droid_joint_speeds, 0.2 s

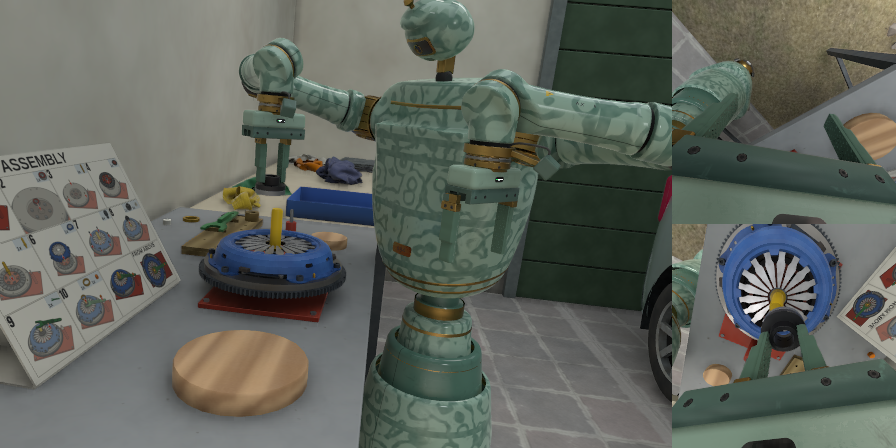R joints 113 17 -91 90 141 -114 22, 481 -53 231, 0 0 -100, 100 -2 0, 33. L joints 116 82 -99 124 136 -117 -6, 374 363 191, 1 1 -100, 100 3 1, 110. Torso joints 287. Base. Camera 995 839 386, -59 -77 -23, -80 59 9

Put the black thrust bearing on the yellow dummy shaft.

[-0.02, -0.20, -0.02, -0.03, -0.05, 0.09, 0.11, 1.00, 0.00, -0.01, 0.00, 0.00, 0.00, 0.00, 0.01, 0.00, 0.000, 0.000, 0.000, 0.00]
